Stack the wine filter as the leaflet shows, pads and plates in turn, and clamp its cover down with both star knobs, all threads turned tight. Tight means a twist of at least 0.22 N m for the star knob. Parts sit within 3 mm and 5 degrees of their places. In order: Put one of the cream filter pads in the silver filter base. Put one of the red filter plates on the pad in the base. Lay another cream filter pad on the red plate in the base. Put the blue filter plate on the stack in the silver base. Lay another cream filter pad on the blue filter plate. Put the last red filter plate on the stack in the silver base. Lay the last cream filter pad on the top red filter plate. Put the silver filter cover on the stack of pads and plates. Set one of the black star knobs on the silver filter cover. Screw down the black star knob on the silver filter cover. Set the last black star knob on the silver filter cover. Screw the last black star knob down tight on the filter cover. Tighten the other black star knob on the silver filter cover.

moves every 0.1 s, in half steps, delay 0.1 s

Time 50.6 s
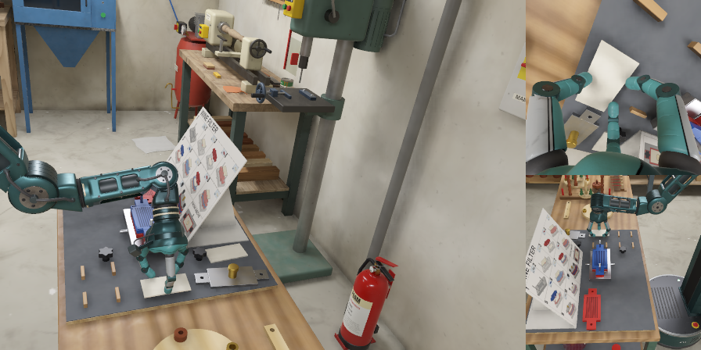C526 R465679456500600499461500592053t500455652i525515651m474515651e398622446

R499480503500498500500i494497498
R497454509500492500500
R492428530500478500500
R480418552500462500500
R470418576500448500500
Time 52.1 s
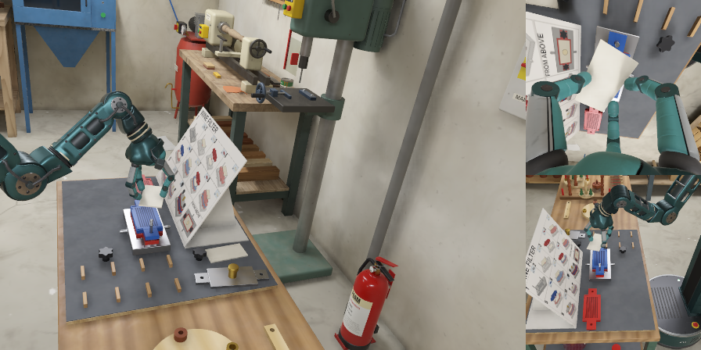C526 R441651504502600499401502486051t500454652i524514650m476514650e384625459

R482574510502462503500
R490568500501476502500
R496552498501488502500
R499528498
hold
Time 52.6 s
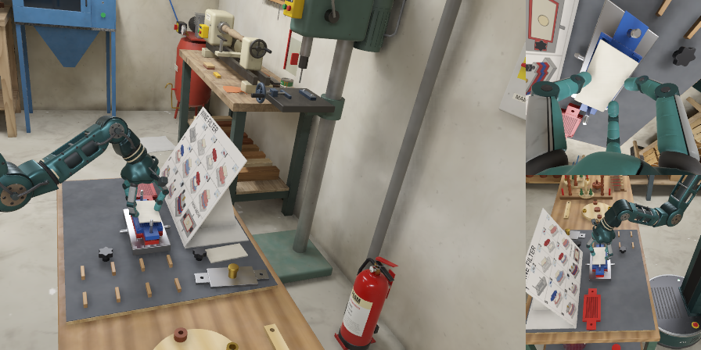C526 R437666506501600499407500463051t500454652i524514650m476514650e378629454

R500500500502500499500
hold
hold
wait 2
R499502498501498497500
R498502497
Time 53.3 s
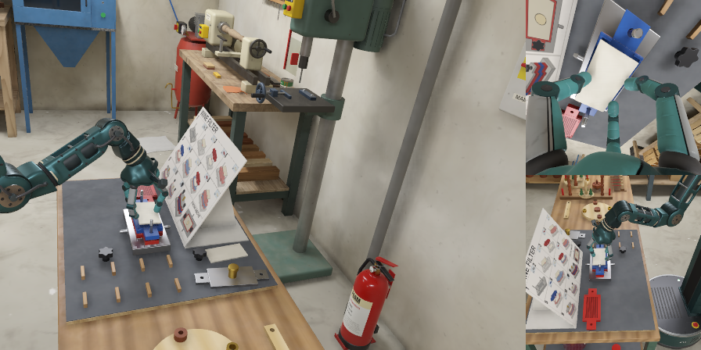C526 R437666506501600500407501463051t500454652i524514650m476514650e378629453

R498504497502498496500
R498502497502498496500
R498506497501498497500
R499506498
R500508500
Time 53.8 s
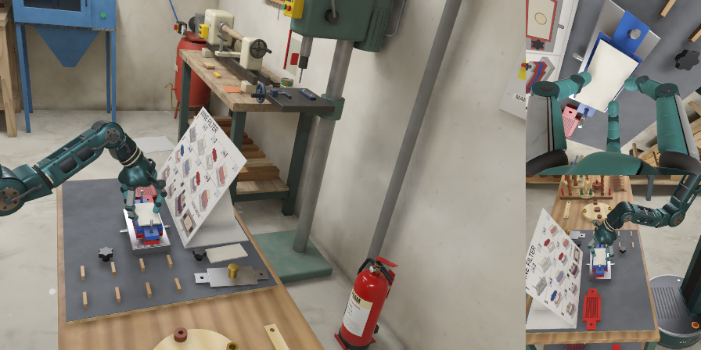C526 R437667505504600501408504461051t500454652i524514650m476514650e376630451

R501506502
R500504500
hold
hold
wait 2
Rt500510499i498499500m501499500
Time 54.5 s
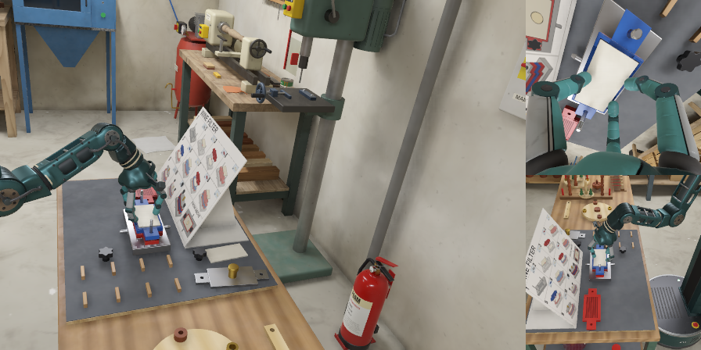C526 R437668505504600501408504461051t500454652i524514650m476514650e376631451

Rt500499500i511506502m489506502
Rt500487501i525515503m475515503
Rt500482500i529517501m472516502
Rm479512500
hold
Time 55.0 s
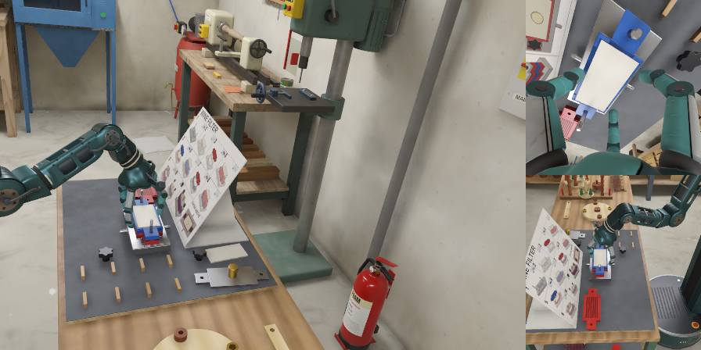C526 R437668505504600501408504461098t500441653i548528653m451528653e376631451

hold
Rt500499500m499501500
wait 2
R499488503
R499466506
R497448524
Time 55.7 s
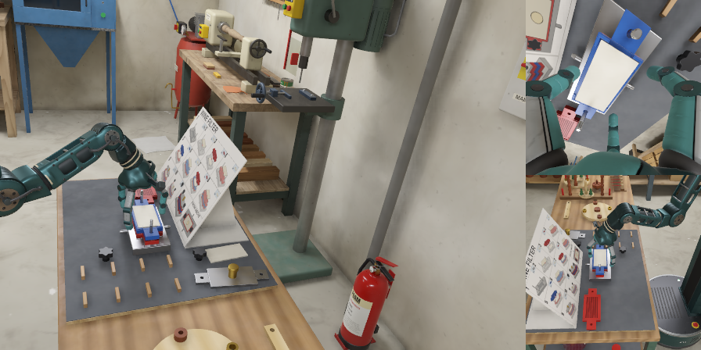C526 R437668505504600501408504461110t500437653i554531652m445532653e376630451

R489444551498500501500
R482450580497500502500
R477462604495500503500
R474476617495502503500
R470488623496502505500
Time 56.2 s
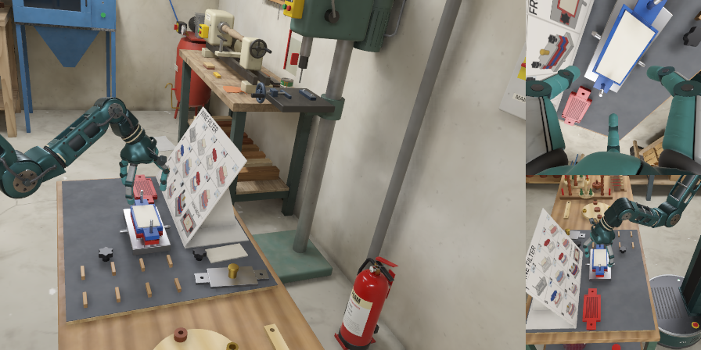C526 R434656517503600500408503461110t500437653i554531652m445532653e380624464

R470496623
R469500621
R471502613
R472502600503498501500
R475504580506498501500
